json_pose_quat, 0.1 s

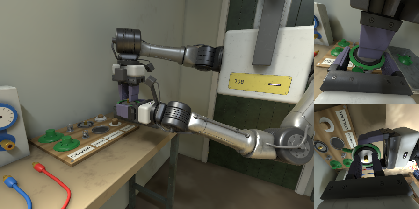R 457 -356 176, 0 0 -100, -4 100 0, 28. L 457 -354 140, 5 -100 0, -100 -5 0, 78. Base. Camera 842 -6 294, -82 -51 -27, -53 84 4
{"right": {"position": [0.457, -0.356, 0.176], "rotation": [0.002, -0.022, 1.000, 0.000], "gripper": 0.028}, "left": {"position": [0.457, -0.354, 0.140], "rotation": [0.488, 0.513, -0.488, 0.511], "gripper": 0.078}, "base": [0.000, 0.000, 0.000]}

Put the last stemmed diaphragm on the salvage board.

{"right": {"position": [0.457, -0.357, 0.168], "rotation": [0.001, -0.023, 1.000, 0.001]}, "left": {"position": [0.457, -0.355, 0.140], "rotation": [0.488, 0.512, -0.488, 0.511], "gripper": 0.068}}
